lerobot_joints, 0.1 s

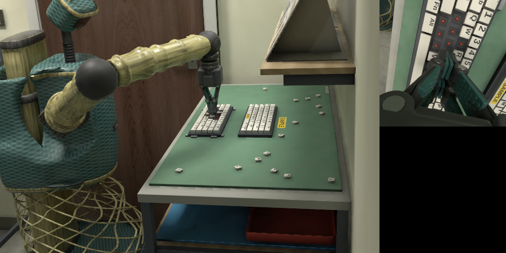R joints 131 50 68 115 -61 -86 -26, 620 -183 55, 1 7 -100, 100 -8 0, 0. Torso joints 359. Base. Camera 804 -1936 600, -14 93 -33, 99 13 -7
{"j1.pos": 131.4, "j2.pos": 50.0, "j3.pos": 67.9, "j4.pos": 115.2, "j5.pos": -60.7, "j6.pos": -85.8, "j7.pos": -25.7, "grip.pos": 0, "t1.pos": 359.0, "forward.pos": 0.0, "left.pos": 0.0, "turn_left.pos": 0.0}

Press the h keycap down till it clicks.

{"j1.pos": 131.0, "j2.pos": 50.1, "j3.pos": 67.5, "j4.pos": 115.6, "j5.pos": -61.2, "j6.pos": -85.2, "j7.pos": -25.6, "grip.pos": 0, "t1.pos": 358.9, "forward.pos": 0.0, "left.pos": 0.0, "turn_left.pos": 0.0}
